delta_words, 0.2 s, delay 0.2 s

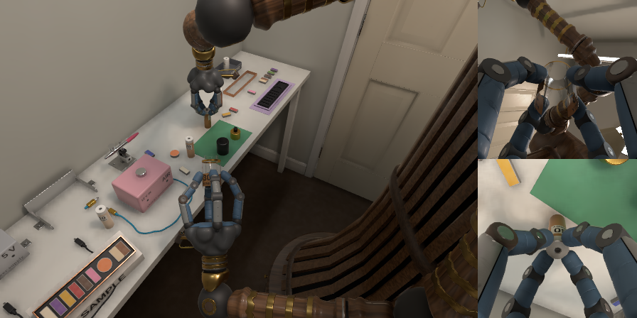R -105 679 923, -1 100 0, -65 0 -76, 21, tips 0 -20 178, 21 0 178, 0 21 178, -20 0 178. L -51 540 455, -7 -57 82, -97 -14 -18, 38, tips 0 28 178, 29 0 178, -1 -29 178, -28 0 178. Base. Camera 1548, 2 72 69, 100 -3 0

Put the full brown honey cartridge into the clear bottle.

R up 3 close 17t500527482i460500470m500461471r539500471 L up 1 tipaway 0 close 15t496474485i461502473m501542472r538498476 B500500500
